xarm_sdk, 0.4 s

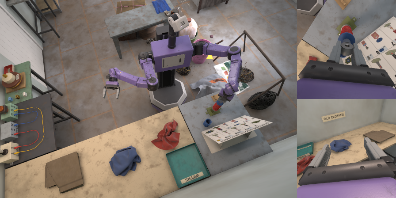R 385 -561 319, 97 -24 -10, -24 -97 4, 94. L 559 286 242, 0 0 -100, 71 71 0, 31. Base. Camera 995 -277 1488, -41 0 -91, 17 98 -8
right.set_servo_cartesian([385.2, -561.3, 318.5, 159.5, -84.1, 6.4])
right.set_gripper_position(850)
left.set_servo_cartesian([559.0, 285.6, 242.4, -180.0, 0.0, 135.1])
left.set_gripper_position(279)
base.move(0.0, 0.0, 0.0)

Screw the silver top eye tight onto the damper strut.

left.set_servo_cartesian([558.7, 286.4, 242.2, -180.4, -0.1, 85.4])
left.set_gripper_position(189)
base.move(-0.1, 0.0, 0.0)
